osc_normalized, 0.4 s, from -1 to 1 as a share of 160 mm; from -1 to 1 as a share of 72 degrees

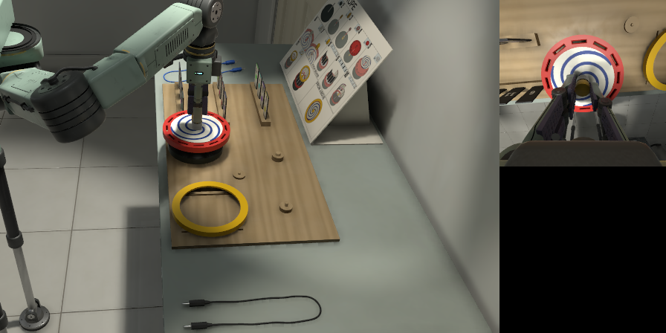R 616 -36 114, 0 0 -100, -9 -100 0, 22. Base. Camera 510 -1135 826, 17 77 -61, 99 -15 9

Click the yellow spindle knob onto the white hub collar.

[0.001, 0.003, 0.011, -0.003, 0.001, 0.000, 0.39, 0.000, 0.000, 0.000]
